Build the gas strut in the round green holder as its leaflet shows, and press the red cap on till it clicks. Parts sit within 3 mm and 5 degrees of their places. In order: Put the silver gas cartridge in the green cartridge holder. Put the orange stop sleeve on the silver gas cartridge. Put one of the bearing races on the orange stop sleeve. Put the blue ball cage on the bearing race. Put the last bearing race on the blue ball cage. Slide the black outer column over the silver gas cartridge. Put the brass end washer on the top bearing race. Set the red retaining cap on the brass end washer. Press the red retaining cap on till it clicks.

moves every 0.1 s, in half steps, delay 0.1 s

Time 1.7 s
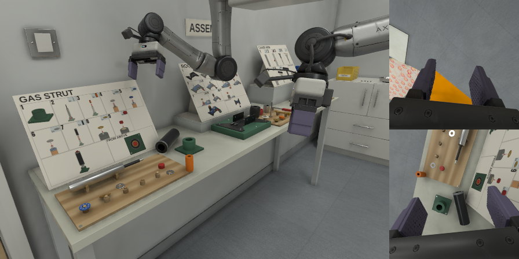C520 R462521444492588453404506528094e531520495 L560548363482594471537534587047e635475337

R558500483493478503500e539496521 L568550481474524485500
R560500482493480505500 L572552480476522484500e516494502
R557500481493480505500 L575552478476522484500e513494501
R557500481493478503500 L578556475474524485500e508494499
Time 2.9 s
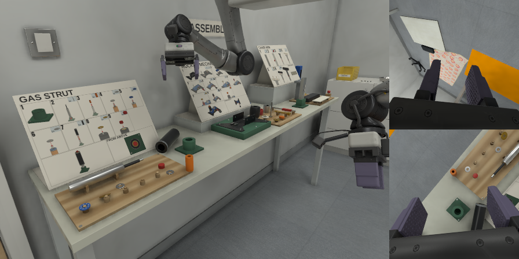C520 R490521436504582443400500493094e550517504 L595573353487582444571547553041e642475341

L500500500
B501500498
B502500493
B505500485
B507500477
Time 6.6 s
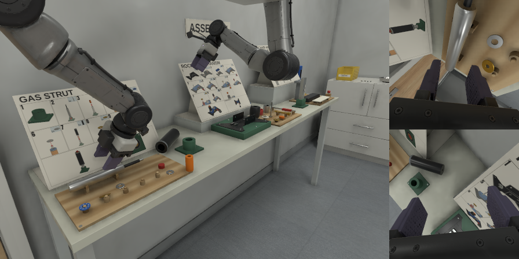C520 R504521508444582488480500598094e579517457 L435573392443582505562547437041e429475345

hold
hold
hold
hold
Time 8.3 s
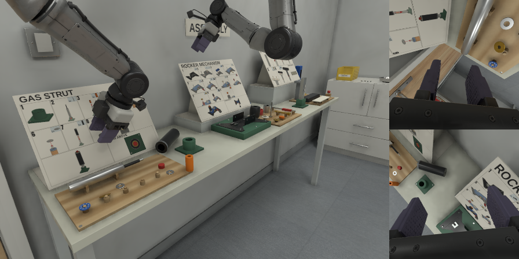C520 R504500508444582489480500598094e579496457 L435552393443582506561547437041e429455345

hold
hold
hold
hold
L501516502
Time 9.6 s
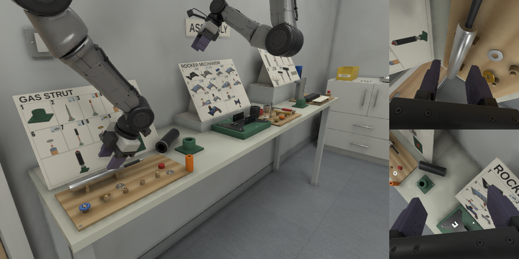C520 R504500508444582489480500598094e579496457 L435579397443582505562547437041e437472359

hold
hold
hold
hold
L490516502
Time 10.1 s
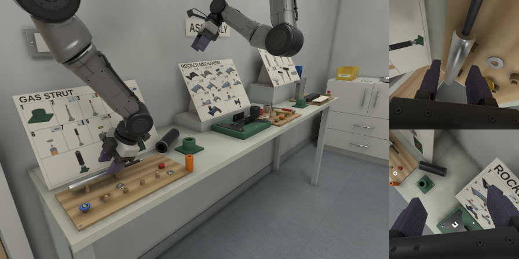C520 R504500508444582489480500598094e579496457 L435580397443582505562547437041e437473359

L480530504
L478534505
L482528503
L489516500
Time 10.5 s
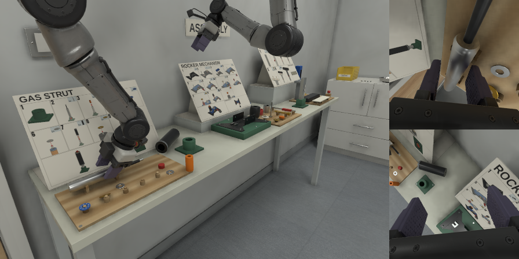C520 R504500508444582489480500598094e579496457 L431586398443582505562547437041e439476363

L496506502
hold
L500500500500500500478
hold
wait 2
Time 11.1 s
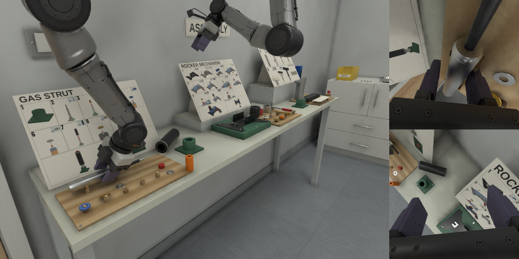C520 R504500508444582489480500598094e579496457 L430587398443582505562547437041e439476364

hold
hold
hold
hold
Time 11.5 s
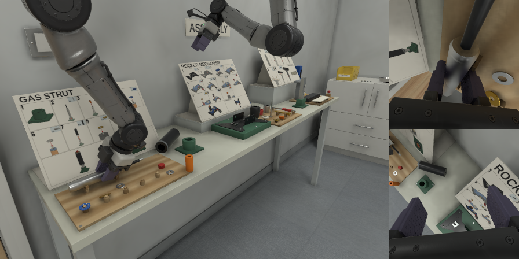C520 R504500508444582489480500598094e579496457 L431587398443582505562547437027e439476364

L499490503
L499474503502500499500
L513458512506502493500
L536446531512504482500
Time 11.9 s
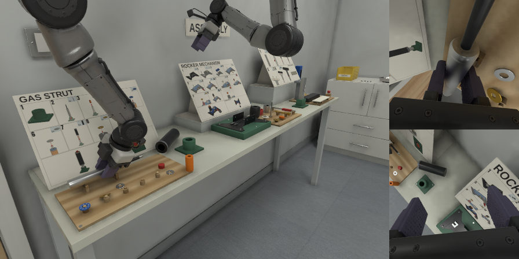C520 R504500508444582489480500598094e579496457 L432581399446584508563547438027e437473361

L553446550518504475500
L558454556523504471500
L556464553524504469500
L555470549524506469500
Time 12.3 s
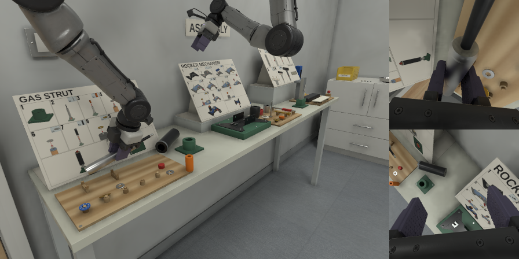C520 R504500508444582489480500598094e579496457 L443573409462590521570542442027e433467357

L552472548524506469500
L549474547524506469500
L549474545524504469500
L546476544524506469500
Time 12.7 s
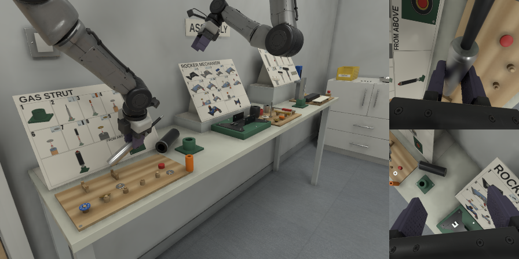C520 R504500508444582489480500598094e579496457 L453568419484591538576536446027e431465355

L548476543524506469500
L546476544524506469500
L548476543524504469500
L548478543524504469500
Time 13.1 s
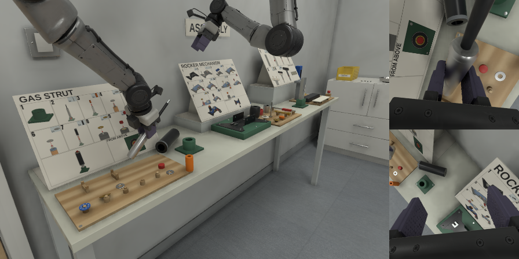C520 R504500508444582489480500598094e579496457 L464563429508583555582526449027e432465355

L550478542524506469500
L548476543524506469500
L548476543522506469500
L551476546522506469500
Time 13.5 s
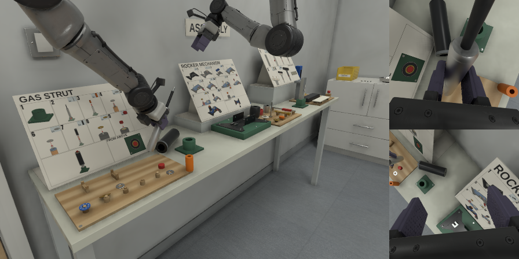C520 R504500508444582489480500598094e579496457 L473559437526571565584516449027e435469354

L555476549524504469500
L555476551524504469500
L561478555524504469500
L566480562524506469500
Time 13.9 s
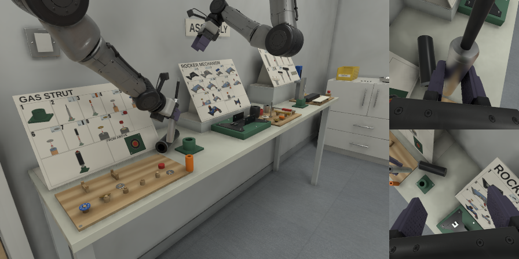C520 R504500508444582489480500598094e579496457 L486554449544549575585505448027e443476356

L561494555520504475500
L541514537513502484500
L518522517
L504512505501500497500
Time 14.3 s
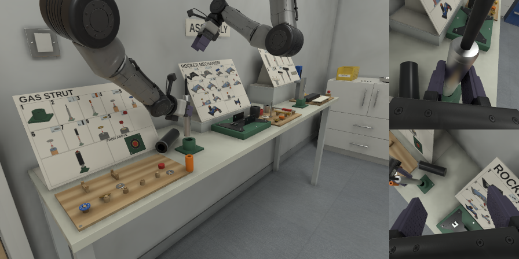C520 R504500508444582489480500598094e579496457 L494556456549538578584500446027e452484361

Le496500506
hold
hold
hold
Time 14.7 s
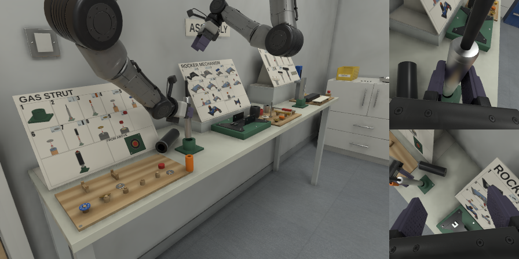C520 R504500508444582489480500598094e579496457 L494556456550538578584500446027e452484362

L501502497
L503508497
L504514498
L502520499
L500528500
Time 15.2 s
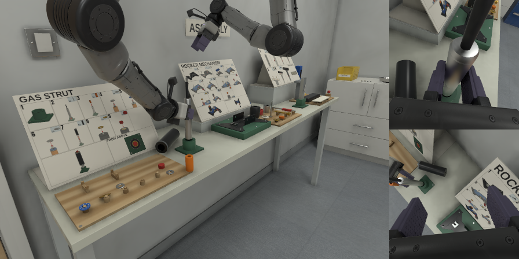C520 R504500508444582489480500598094e579496457 L494559456550538578584500446027e454485363

L499532498
L500534500
L500532500
L500524500
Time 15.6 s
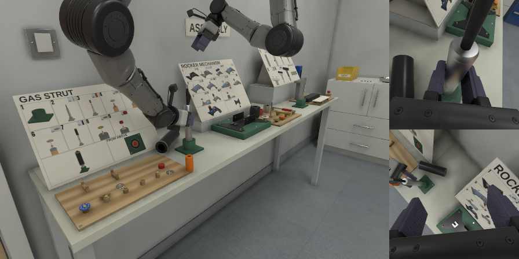C520 R504500508444582489480500598094e579496457 L494565455550538578584500446027e458488366

L500514500
L500506500
hold
hold
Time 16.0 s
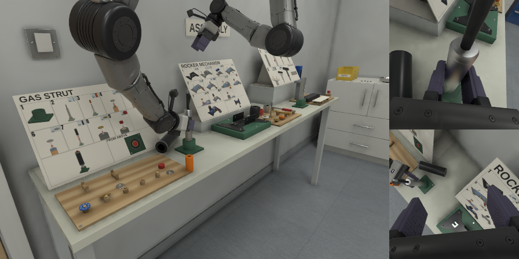C520 R504500508444582489480500598094e579496457 L494568456550538578584500446027e459489367

L500502500500500500513
hold
hold
hold
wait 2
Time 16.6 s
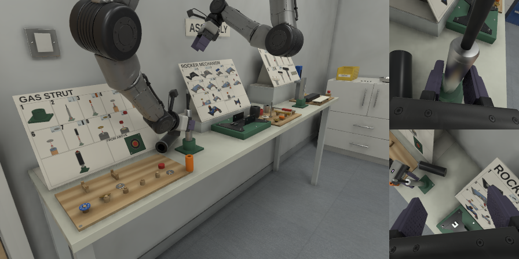C520 R504501508444582489480500598094e579496457 L494568456550538578584500446040e459489367

L498498496
L491496482495502504500
L483494464490506508500
L479492444486510514500
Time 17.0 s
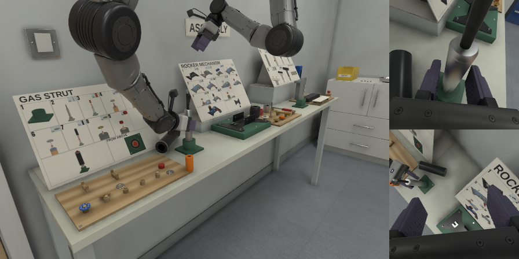C520 R504500508444582489480500598094e579496457 L493568453550540577584500446040e456487365

L484494429482514518500
L491496426476516521500
L497498430474518521500
L506502435476518521500
